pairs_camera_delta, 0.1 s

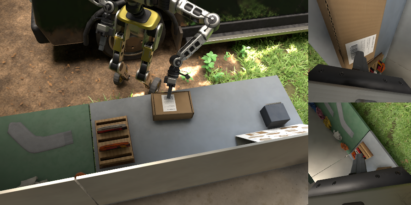R -275 -285 1340, -29 90 33, 25 -26 93, 0. L 86 -37 1498, -17 92 34, -13 32 -94, 0. Base. Camera 2146, 5 -50 -87

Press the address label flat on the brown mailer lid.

R: position x=+0 y=+0 z=+0 grip=+1 | L: position x=-2 y=-4 z=+19 rotation rx=+0.1 ry=+0.0 rz=+0.0 | base forward=+0 left=+0 turn_left=+0.0
